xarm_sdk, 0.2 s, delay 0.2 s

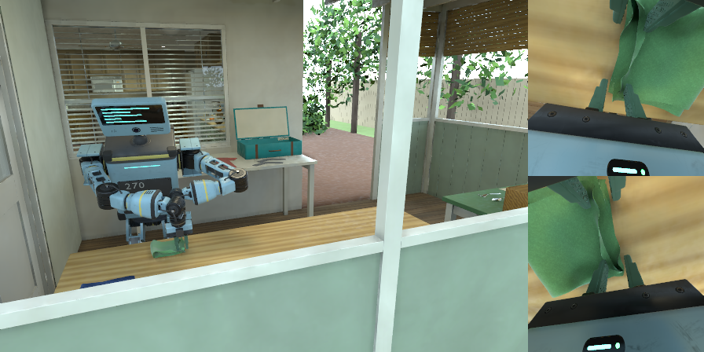R 458 156 824, -12 6 -99, 1 100 6, 30. L 359 158 823, 9 3 -100, -1 -100 -4, 30. Base. Camera 1955 144 1547, -93 25 -26, 27 96 -2
right.set_servo_cartesian([458.0, 155.9, 824.4, 176.7, -7.2, 179.9])
right.set_gripper_position(228)
left.set_servo_cartesian([358.8, 157.9, 822.7, -177.9, -5.1, -0.6])
left.set_gripper_position(231)
base.move(0.0, 0.0, 0.0)

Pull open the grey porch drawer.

right.set_servo_cartesian([458.2, 171.3, 824.5, 174.0, -7.4, 180.3])
left.set_servo_cartesian([358.9, 172.8, 822.8, -177.2, -5.3, -0.6])
base.move(0.2, 0.2, 0.0)
